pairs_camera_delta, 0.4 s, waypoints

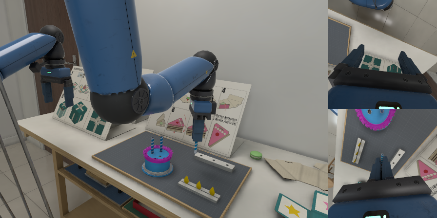R 104 86 669, -4 95 31, -2 -31 95, 8. L -385 -29 782, -5 95 30, -91 -16 37, 94. Base. Camera 413, 4 -95 -30

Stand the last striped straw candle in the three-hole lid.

R: position x=-85 y=-8 z=-14 rotation rx=-0.1 ry=+5.3 rz=+2.1 grip=-1 | L: position x=+0 y=+0 z=+0 | base forward=+0 left=+0 turn_left=+0.0
